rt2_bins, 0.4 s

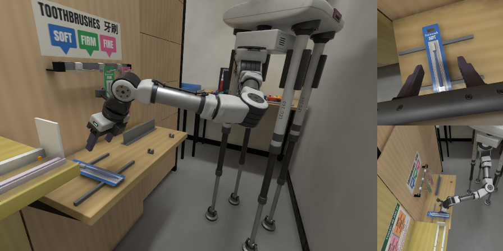R 884 -96 860, 24 -47 -85, -89 -46 0, 64. Base. Camera 1021 472 1120, -63 -70 -33, -75 65 7

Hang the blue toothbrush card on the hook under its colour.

0 143 127 92 151 140 130 107 128 128 128
